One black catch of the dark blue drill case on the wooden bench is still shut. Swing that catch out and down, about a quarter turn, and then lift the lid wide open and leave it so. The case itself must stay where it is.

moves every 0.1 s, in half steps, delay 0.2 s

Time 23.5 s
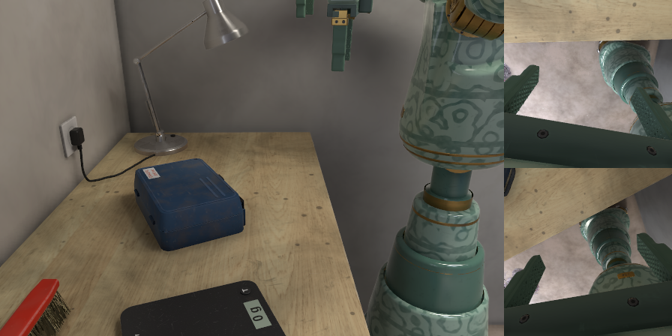C523 R534513529501600500528500596110e579463586 L541528447499600500527500596110e592477395

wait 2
L495502497502496501500
L484508492503492502500e491528492
L471516485503488502500e482548488
L462524481505482503500e477564487
L453534480505476503500e468580490
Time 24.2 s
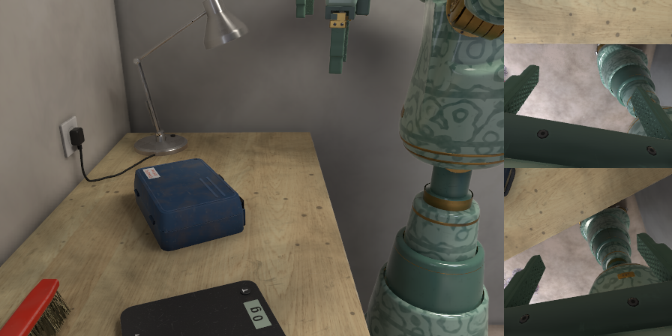C523 R534513529501600500528500596110e579463586 L539529445498600502524499597110e592479394

R502498501 L447542481504474505500e466590494
L442556485505470503500e461604500
L441566491504468501500e455616513
L438576499503466499500e450620527
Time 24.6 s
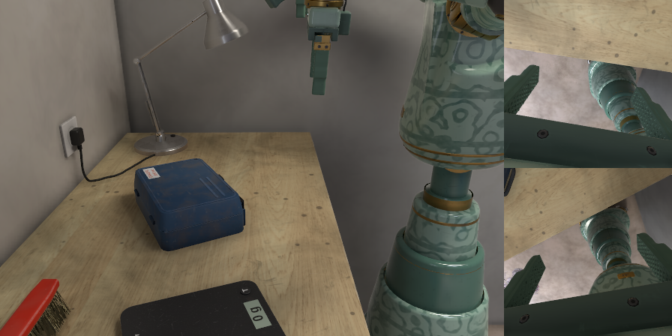C523 R534513529501600500528500596110e579462586 L528537441496600505506495600110e585496392

L438580513501466498500e445614542
L443584527499468497500e447608553
L448582537498472496500e450602563
L456578547496474495500e454592571
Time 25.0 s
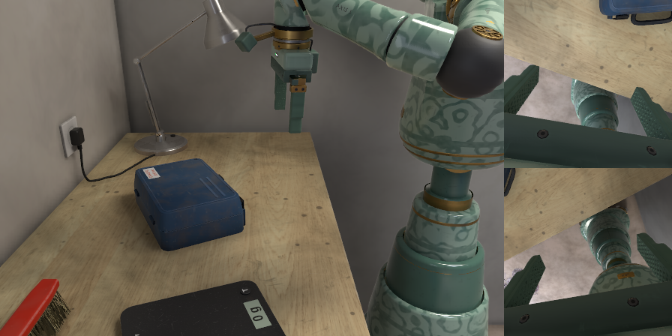C523 R534514529501600500528500596110e579463586 L515554442496600507481492598110e575520398

L463570555495478497500e459578574
L469560556494482498500e466566571
L476550554494486498500e472554566
L483536546494490498500e478540557
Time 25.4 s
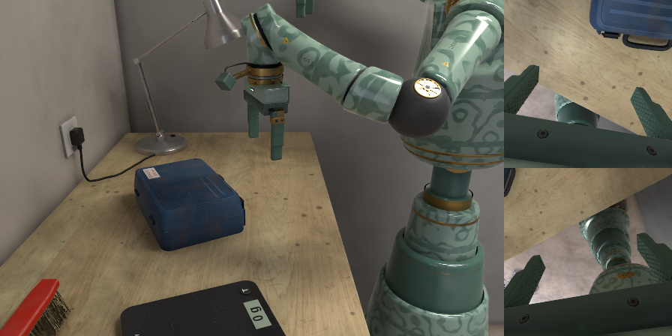C523 R534513529501600500528500596110e580462586 L506570452499600504464496593110e565539412

L489524538494492501500e485528543
L493514524e494516527
L498506511499498502500e498508513
hold
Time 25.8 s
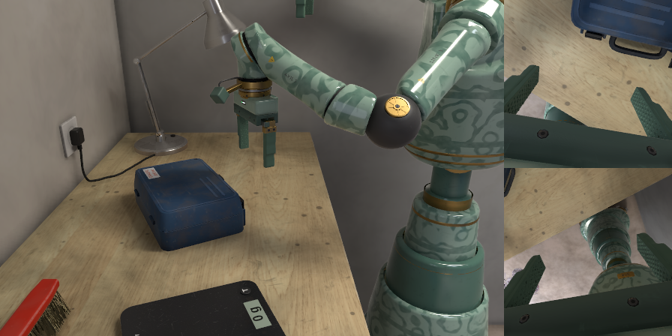C523 R534514529501600500528500596110e579463586 L502577461500600500457500590110e560548424

hold
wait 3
L503498499
hold
hold
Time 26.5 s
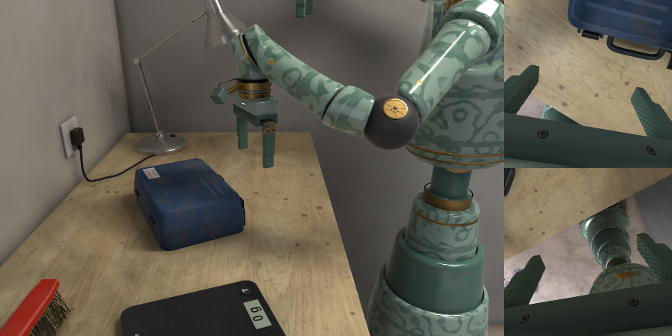C523 R534513529501600500528500596110e579462586 L502578462500600500456500590110e559549426

L494528498500500500460e504514508
L487558494501500498460e510526517
L486566493501500498460e511528520
L486554493500500500474
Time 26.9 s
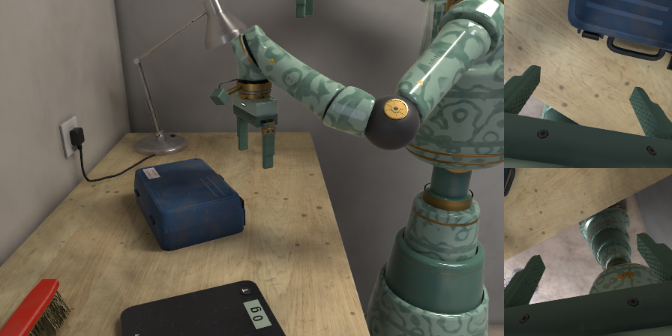C523 R534513529501600500528500596110e579463586 L502580462500600500456500590092e560550427

L493532496
hold
hold
hold
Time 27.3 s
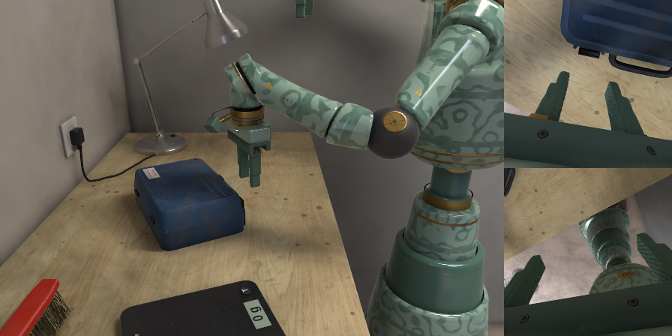C523 R534514529501600500528500596110e579463586 L499591460501600501456500590044e562555430

hold
hold
L497512498502500494500
L495526494505500489500
L488536489508500484500
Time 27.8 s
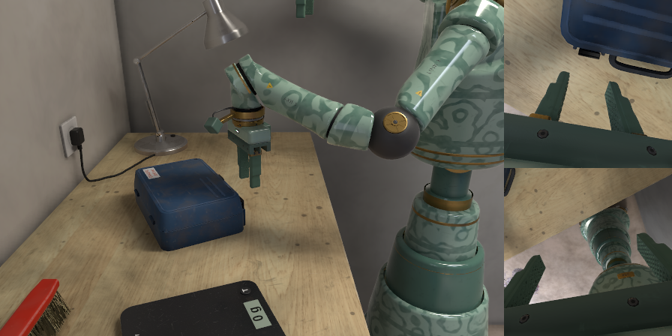C523 R534513529501600500528500596110e579463586 L499591460500600500456500590044e562555430

L483538489511498481500
L484532492508498481500
L489522495505500489500
L495510497503500495500
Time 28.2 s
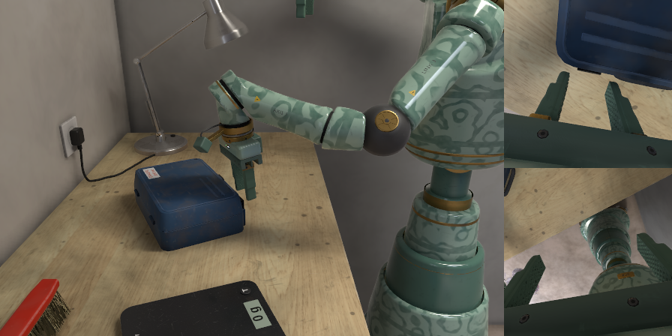C523 R534513529501600500528500596110e579462586 L496599458512599506456500590044e559555435

hold
hold
L500500500499500502460
L500500500499500502460
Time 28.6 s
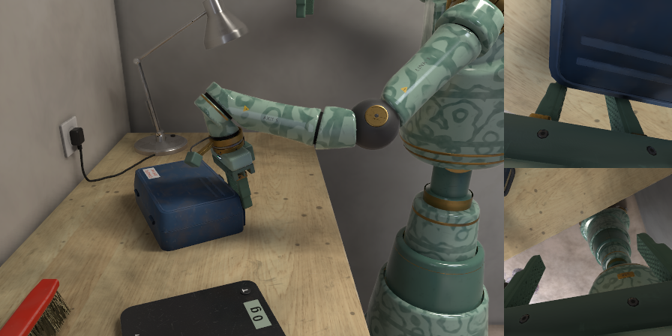C523 R535513529501600500528500596110e579462586 L495602458518598509456500590044e556554438

L500500500500500500465
hold
hold
hold
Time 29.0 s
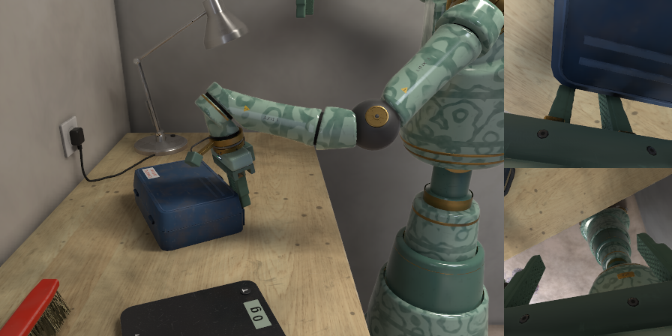C523 R534513529501600500528500596110e579463586 L495602457518598509456500590027e556554438

L506498502507500486500
L511498505515500471500
L513500506519500462500
L514504507520500460500
L513506506
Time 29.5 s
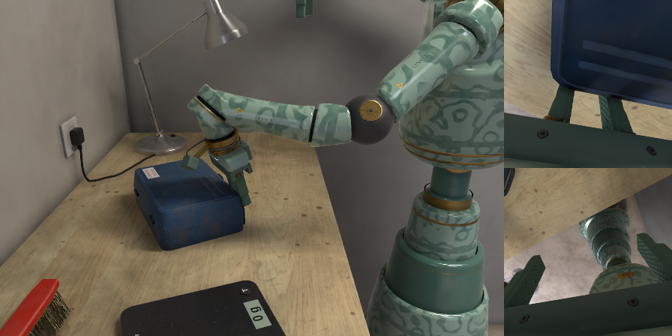C523 R534513529501600500528500596110e579462586 L495601458527595513455500589028e553552440

L509506504503500492500
L512506503493500510500e525520471
L514510505487502523500
L514510505484502530500
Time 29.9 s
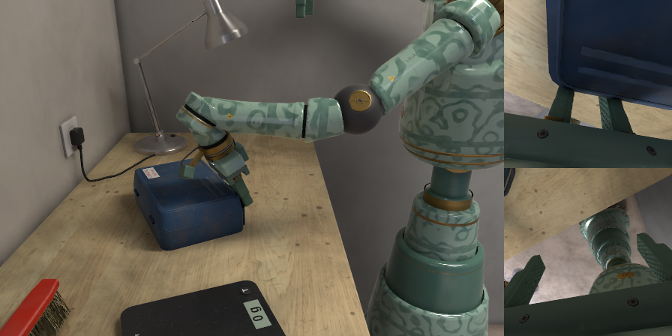C523 R534514529501600500528500596110e579463586 L496601458534592518455500589028e549548443

L514510505484502530500
L512512503484502530500
L509512504483502532500
L509512504483502532500
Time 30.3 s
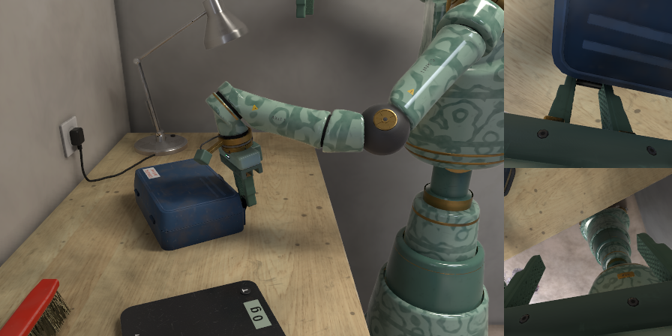C523 R534514529501600500529500596110e579463586 L498602459511599506455500589027e559555434

L508514503484502530507
L508516503484502530500
L509520501483500532500
L509524501484500530500
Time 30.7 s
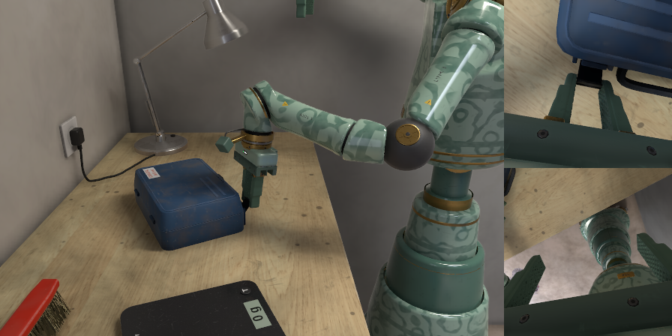C523 R535513529501600500528500596110e579462586 L499604460485599493455500589028e569560429

L506526502485500529500
L503522499486500524500
L501518498489500519500
L501514498494502508500
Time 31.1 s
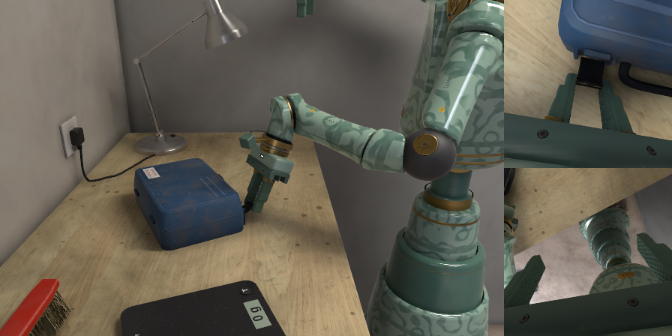C523 R535513530501600500528500596110e579462586 L500608460461590481455499589028e577564427

hold
L501508498501500496500
hold
hold
L501502498498500499510
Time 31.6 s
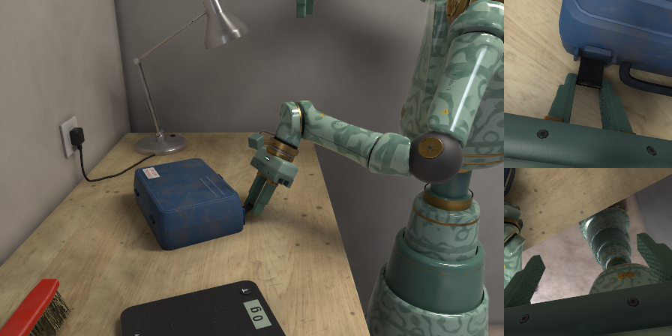C523 R535513529501600500528500596110e579462586 L500608460454586478456500590028e580565426

L500492500498500503500
L498476499494500508500
L497464498493500514500
L493466496490500518500
L490478493490500518500
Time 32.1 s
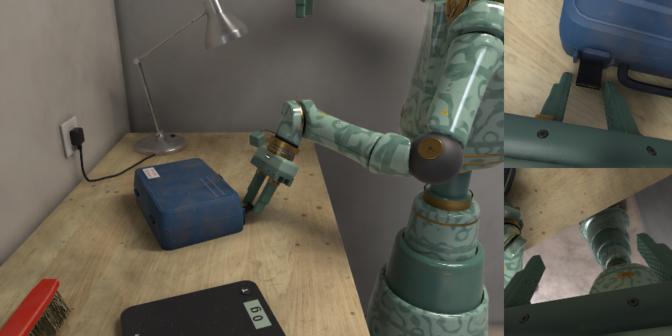C523 R534514529501600500528500596110e579462586 L499606460452584476456500590038e580565426

L487494494490500518500
L486508495490500518462
L487512494492500516500
L487512494494500513500
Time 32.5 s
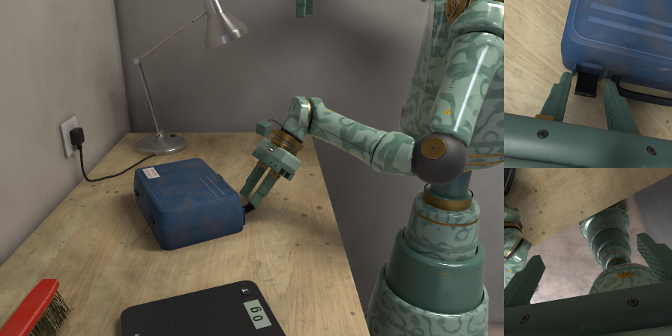C523 R534513529501600500528500596110e579462586 L497602459441575471456500590038e582565425

L489508495
L492502494
L495494497
L498486499
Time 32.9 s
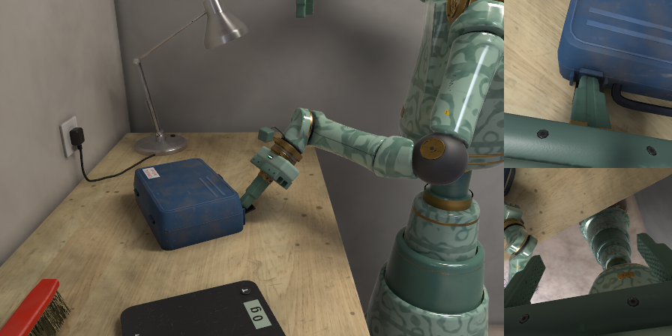C523 R534513529501600500528500596110e579462586 L494604457435568467455501589000e582565425

L498472499501500498500
L497460498502500497500
L492444497502500497500
L486430493503500495500e477488499
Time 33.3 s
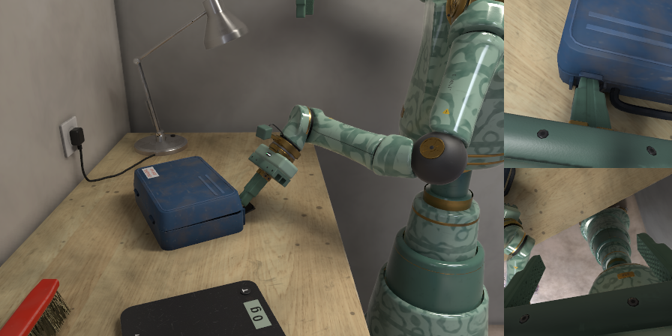C523 R534513529501600500528500596110e579462586 L494601457435569468456501590000e581565424

L476418489504500493500e466482501
L466412482503500492500e458478505
L455414477503500492500e452474511
L448420474503500492500e447470515
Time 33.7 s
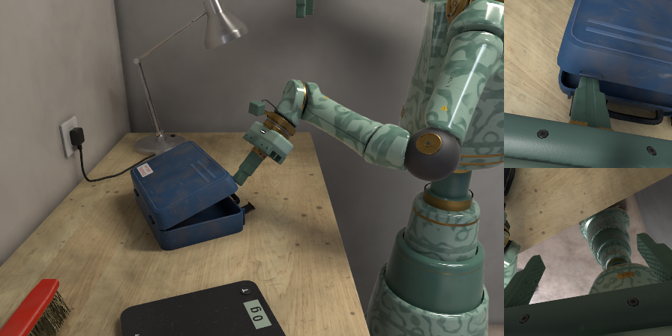C523 R535513529501600500529500596110e579463586 L491588456438572469455500590000e577563424

L440428471503500492500e444466515
L435436468504500493500
L430448464504500493500
L425458464503500492500
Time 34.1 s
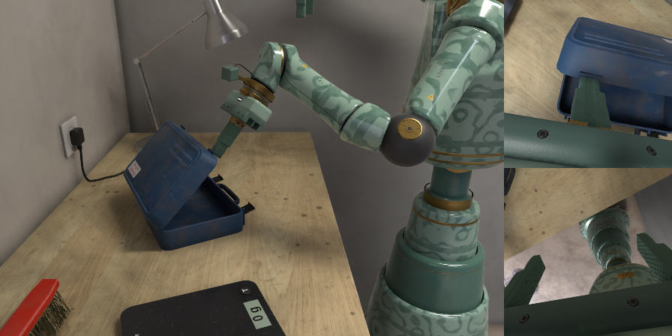C523 R535513529501600500528500596110e579462586 L480570450443577471456501590000e566556427

L424472463502500494500
L425482464502500497500
L430492464
L435500468498500499500
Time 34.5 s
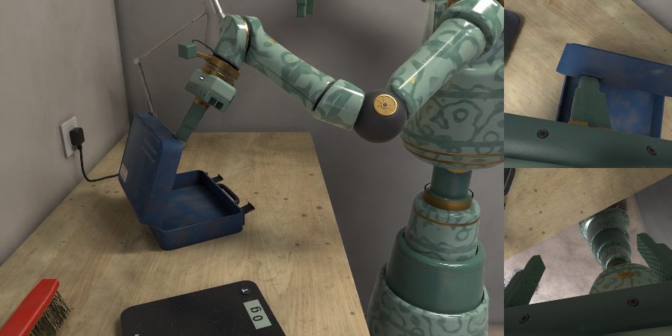C523 R535513530501600500528500596110e579462586 L465560443447580473456500590000e554547431

L446504473
L459508479
L471508485
L479506488
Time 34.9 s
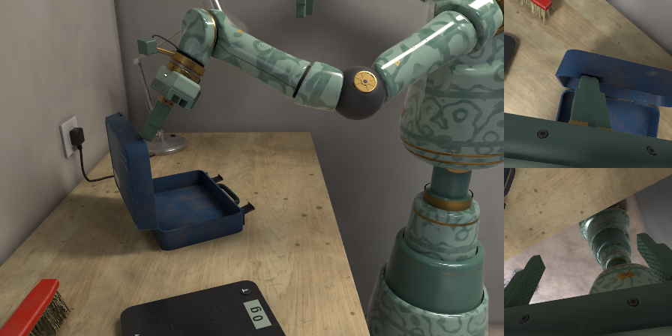C523 R534513529501600500528500596110e579462586 L451558436448581474455500590000e546538436

L489500495
hold
hold
hold
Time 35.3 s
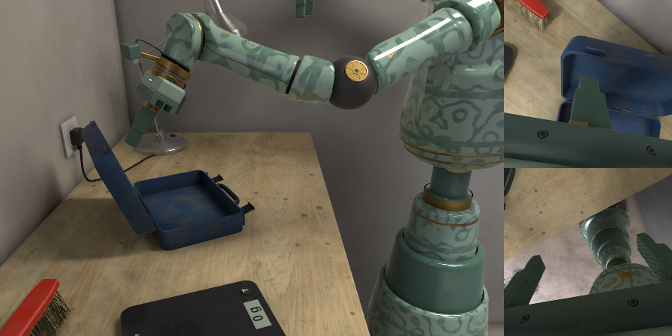C523 R534513529501600500528500596110e579462586 L446559433448581474455500590000e544535438

L522490510500500500540
L548480523500500500540
L571478534500500500540
L584480540500500500520
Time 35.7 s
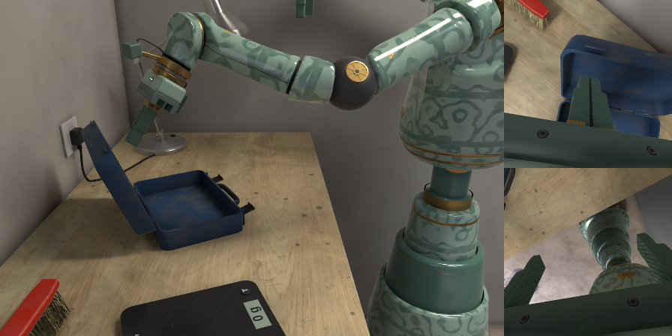C523 R534514529501600500528500596110e579462586 L447559434448581474455500590016e545536437

L573486535e530532481
L551492525
L528498512
hold
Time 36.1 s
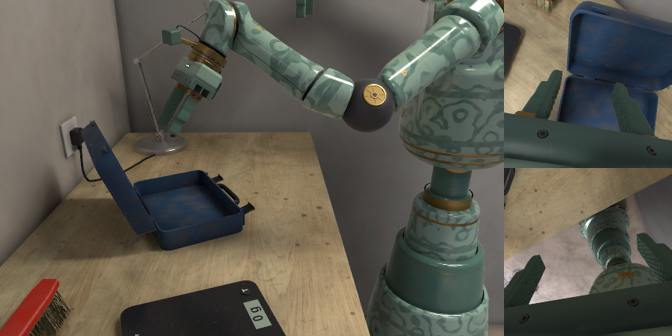C523 R535513529501600500528500596110e579462586 L463555442447581474456500590060e551544433

L502500501
hold
hold
hold
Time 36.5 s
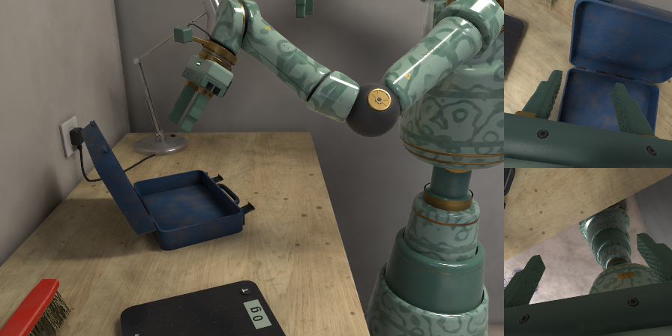C523 R534513529501600500528500596110e579462586 L466554443448581474456500590060e553545432

hold
hold
hold
hold
